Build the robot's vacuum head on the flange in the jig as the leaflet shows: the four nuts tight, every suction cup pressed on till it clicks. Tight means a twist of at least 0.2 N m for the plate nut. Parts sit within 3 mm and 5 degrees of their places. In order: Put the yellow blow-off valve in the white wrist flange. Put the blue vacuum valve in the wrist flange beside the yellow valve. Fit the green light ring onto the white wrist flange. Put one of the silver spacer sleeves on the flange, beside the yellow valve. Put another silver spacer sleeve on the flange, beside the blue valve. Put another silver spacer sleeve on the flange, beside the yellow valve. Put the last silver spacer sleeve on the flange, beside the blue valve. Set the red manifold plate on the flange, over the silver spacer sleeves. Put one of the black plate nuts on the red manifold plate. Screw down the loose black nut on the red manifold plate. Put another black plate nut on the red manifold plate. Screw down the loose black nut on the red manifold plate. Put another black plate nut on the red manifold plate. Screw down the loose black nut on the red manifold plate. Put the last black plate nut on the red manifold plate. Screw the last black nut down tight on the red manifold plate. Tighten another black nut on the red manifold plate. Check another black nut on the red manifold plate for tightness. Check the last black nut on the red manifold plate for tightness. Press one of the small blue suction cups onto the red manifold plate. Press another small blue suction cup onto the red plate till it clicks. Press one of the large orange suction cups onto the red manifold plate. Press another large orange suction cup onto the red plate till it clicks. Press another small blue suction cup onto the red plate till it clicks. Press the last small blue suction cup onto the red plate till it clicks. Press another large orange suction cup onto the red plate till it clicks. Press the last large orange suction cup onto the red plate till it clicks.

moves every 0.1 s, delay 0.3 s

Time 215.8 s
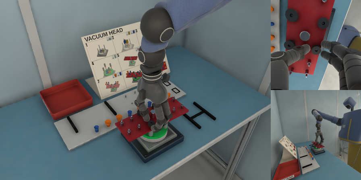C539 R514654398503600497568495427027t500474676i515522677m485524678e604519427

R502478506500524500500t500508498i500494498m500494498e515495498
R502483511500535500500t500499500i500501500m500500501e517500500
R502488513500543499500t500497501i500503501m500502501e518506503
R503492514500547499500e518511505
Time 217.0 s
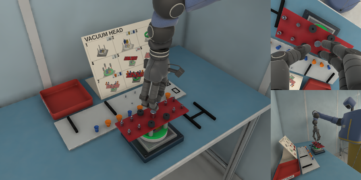C539 R517642412497600496440495420024t500476676i515522678m485522678e621522428

R502509510501537500500e506513504
R502510507501525500500e504512504
R501511503500514500500e502511504
R500507500500506500500
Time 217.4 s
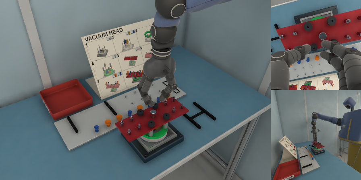C539 R518645418496600499403495478024t500476676i515522678m485522678e625528430

hold
hold
hold
hold
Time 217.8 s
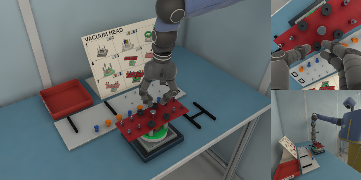C539 R519650421495600500400495504024t500476676i515522678m485522678e625532432

R500503500
R500507500
R500508500
R500507499t500503500i500496500m500496500
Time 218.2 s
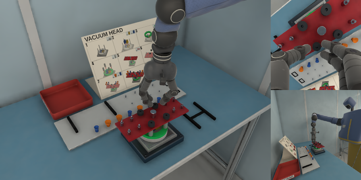C539 R519650420495600500400495504024t500476676i515522678m485522678e625532432

R500506498t500504500m500495500
R500503498t500504500i500496500m500495500
Rt500504500i500495500m500499500
Rt500504500i500501500m500501500
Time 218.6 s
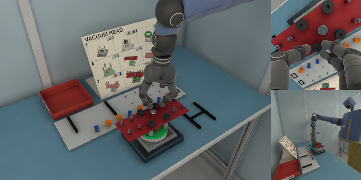C539 R519653421495600500400495503023t500477676i515522678m485522678e625534433

Rt500501501i500501500
R499500499501502500500t500507497i500493497m500492497
R499500498501514500500t500515493i500485495m500484495
R499499498500524500500t500522489i500480492m500480492e500504501
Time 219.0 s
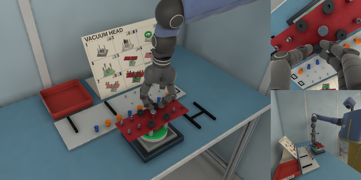C539 R519654421495600500400495503016t500481677i515519678m485520678e625535433

R499499498500518500500i500482493m500483493
R499499498500507500500
hold
hold
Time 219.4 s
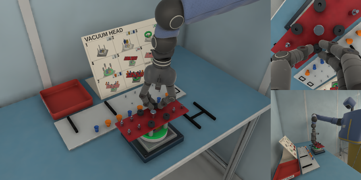C539 R519655421495600501403495525010t500483675i515516677m485516677e624535433

R499498498500514500500
R499498498501526500500
R499499498501519500500
R499499499500507500500
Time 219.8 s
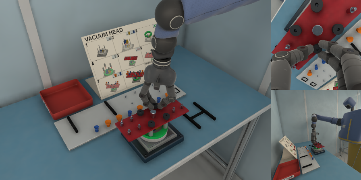C539 R519655421495600501405495530010t500484675i515516677m485516677e624535433

R499499499500502500500
hold
hold
hold
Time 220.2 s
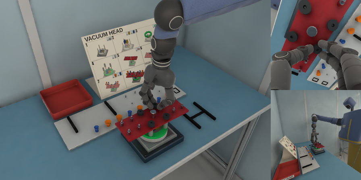C539 R519655420496600502414495550010t500483675i515514677m485517677e624537434

R499498499500514500500e499500500
R499498499500526500500e497496499
R499499499500520500500i500486495m500481493e497494498
hold
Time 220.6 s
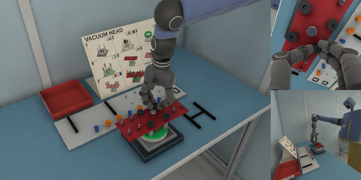C539 R519655420496600503415495553010t500483675i515514677m485517677e624537434

hold
hold
R499499500501514500500
R499499500501526500500
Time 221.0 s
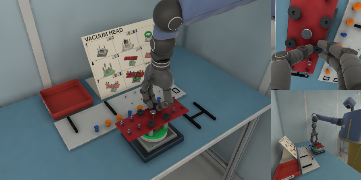C539 R519655420496600503429495570010t500483676i515513677m485518678e622534433

R499499500500520500500t500522490i500489495m500479492
R501499501500508500500
Ri500493497m500478491
hold
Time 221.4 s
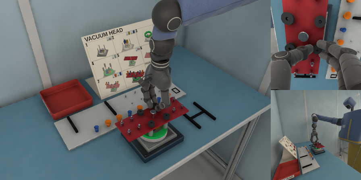C539 R518655420497600504446495584009t500483676i515510676m485519678e622535433

R501499501t500517493i500495498m500483494
R500499501500498499500t500506498i500498499m500494498
R499499501500492499500t500499500i500501500m500501500e498499500
R500498501500478500500t500498500i500502500m500502500
R501498501500464500500t500498500i500504500m500503500e506495498
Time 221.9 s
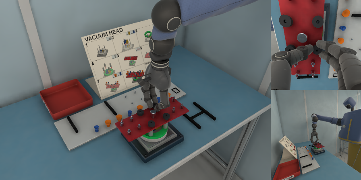C539 R518655420497600504448495585009t500483676i515510676m485519678e621536433

R502498502500456500500t500498499i500504500m500504500
R502498502500453500500e507495498
R502499500500458501500t500499499i500502499
R502500499500467500500
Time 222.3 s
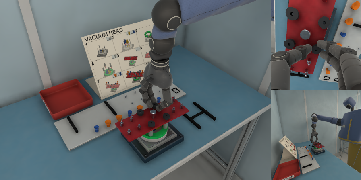C539 R518654420496600503425495566016t500479676i515513677m485521678e622534433

R502500499500480500500
R501499499500492500500t500501500i500497499e502499499
Ri500496499
Ri500495498
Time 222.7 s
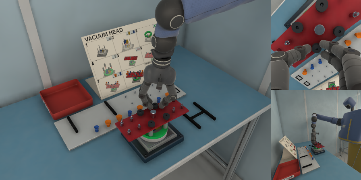C539 R519655421495600501401495511022t500477675i515519677m485524679e624533432

Rt500498501i500501500m500498499
Rt500502501i500502501m500494499
Ri500502501
Rt500503501i500502501
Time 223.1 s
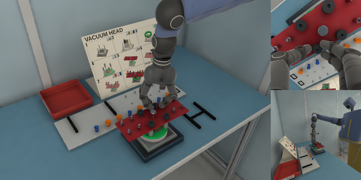C539 R519655421495600500400495504021t500478675i515519677m485524678e624532432

Rt500504500m500501500
Rt500504500
Rt500505500
Rt500504498i500495499m500496499
Rt500512494i500488496m500488496
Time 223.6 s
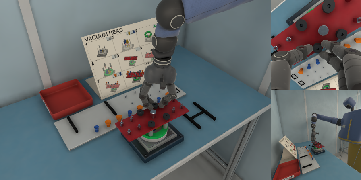C539 R519654421495600500400495504017t500482677i515522678m485521678e624532432

Rt500520490i500482493m500482494
Rt500521490i500482493m500483494
Rt500522490
Rm500486495
hold
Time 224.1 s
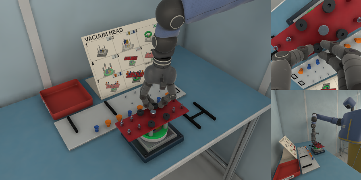C539 R519655421495600500400495504011t500484675i515520677m485516677e624532432

Rt500521490
R499498498500508500500
R499498497500522500500
R498498497500522500500
R498498498500512500500
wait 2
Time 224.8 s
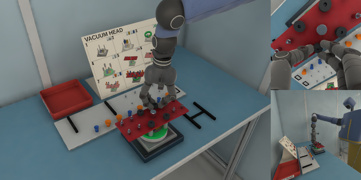C539 R519655421495600501402495518011t500484675i515520677m485515677e624533432

R497498500500495500500t500515494i500488496m500492497e500498500
R497498501500491500500t500505498i500496499m500498499
R497497501500494500500t500499500i500501500m500501500
Rt500498500i500502500m500503500
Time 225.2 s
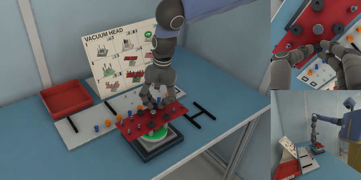C539 R519655421495600501404495528010t500484675i515519677m485514677e624533432

Rt500498499i500503499m500505500
Rt500498499i500504500m500505500
Ri500502500
Ri500499500
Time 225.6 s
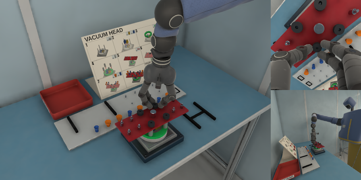C539 R519654422495600501402495520015t500480676i515521678m485515677e624532432

hold
hold
R500499497t500503501i500497501m500498501
R501500496
Rt500503501i500497501m500498501
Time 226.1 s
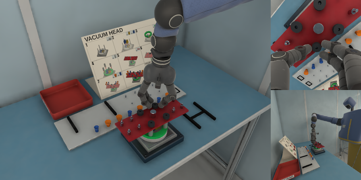C539 R519654422495600501402495520021t500478676i515522677m485520677e624532432

Rt500498500i500499500m500496500
Rt500504498i500496498m500497499
Rt500513495i500490496m500491497
Rt500517493i500487495m500489495
R500499498501502500500
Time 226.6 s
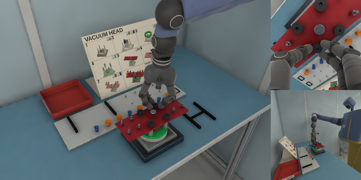C539 R519654421495600501402495520017t500480677i515521678m485518678e624532432

R499499498501515500500i500486495
R499498497500527500500t500515494i500485495m500491497e501506502
R499498497500521500500t500517493m500490496
Rt500518493i500486495m500488496
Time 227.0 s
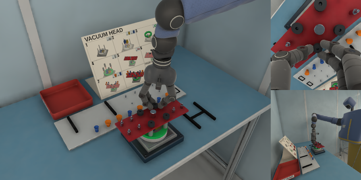C539 R519655421495600502403495524012t500483675i515519677m485515676e624533432

Rt500518492i500486495m500486495
Rt500520491i500484494m500484494
R499499499500502500500t500520490
R499499499500511500500
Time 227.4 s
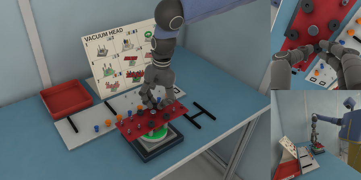C539 R519655421496600502411495546010t500484675i515517677m485516677e623534433

R499499499500519500500
R499499499500514500500e500503501
R500498499501506500500
Ri500487494m500483493
R500499500500501500500
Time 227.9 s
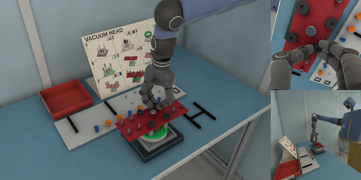C539 R519655420496600503419495558010t500484675i515516677m485516677e623535433

R500499500500500500500t500516493i500490496m500487495
R499498500500496500500t500505498i500497499m500495499
R498498501500492500500t500499500i500501500m500501500
R498498501500494500500t500498500i500502500m500502500
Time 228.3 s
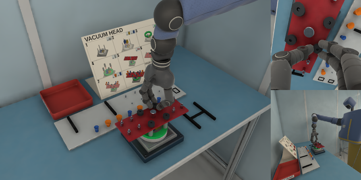C539 R519655420496600503421495562010t500484675i515515677m485516677e623534433

Rt500498500i500503500m500504500
R499498499t500498499i500504500m500505500
Rt500496500i500506500m500505500
Rt500495500
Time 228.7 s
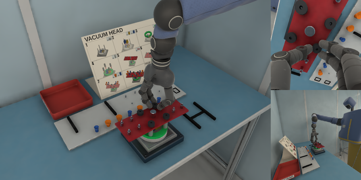C539 R518654421496600503417495555014t500480676i515517677m485517678e623534433

Ri500503501
R500497499500499500500t500499500
R499491499500496500500t500504500i500498500m500497500
R499484498500490500500t500501500i500499500m500500501
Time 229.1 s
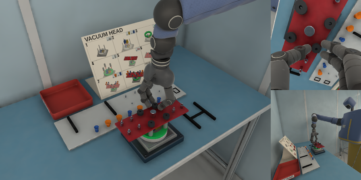C539 R518654421496600503417495555024t500476676i515523677m485523678e623534433

R498483497500477500500t500503499i500496499m500497499e503487495
R496485496500464500500t500499500i500500501m500501500e501487495
R495488496500456500500t500499501i500501500e499489496
R496491496500453500500e499492497
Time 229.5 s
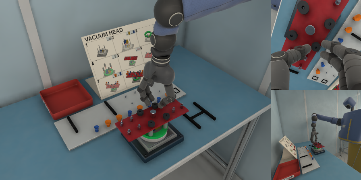C539 R518651421495600502413495549023t500477676i515523678m485522678e624532432

R496493496500452500500e497492497
R495494496499451500500e494491497
R495495496499451500500e492489496
R495496496500452500500
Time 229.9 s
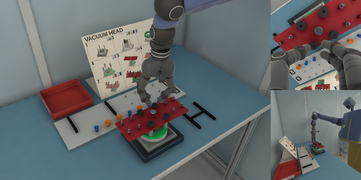C539 R517646420495600500401495490024t500476677i515523678m485522678e623526430

R495496495500452500500
R495497495500452500500e488490496
R495497496500452500500e487488495
R495497496500452500500e487488495
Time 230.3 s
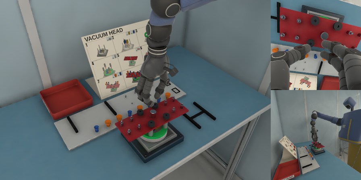C539 R515645418496600496433495426025t500476677i515523678m485523678e620521428

R496498495500451500500e486488494
R495498495500450500500e485487493
R495498496500450500500e484487493
R495499496500450500500e485487493
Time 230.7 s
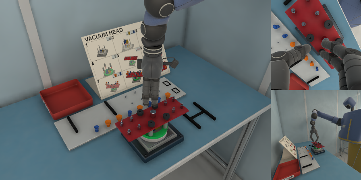C539 R513644417500600495499495400025t500476677i515523678m485523678e614516426

R495499495500450500500e485487492
R495499495500449500500e487487492
R496500495499449500500e486487491
R496500495499450500500e487487491
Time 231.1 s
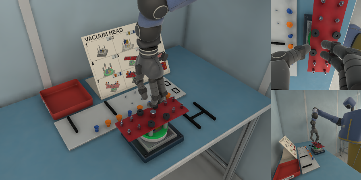C539 R511644416503600497568495427025t500476677i515523678m485523678e607509422

R495500495500450500500e488488491
R495500495500449501500e490488491
R496500495500449501500e491488491
R496501496500450500500e492490492
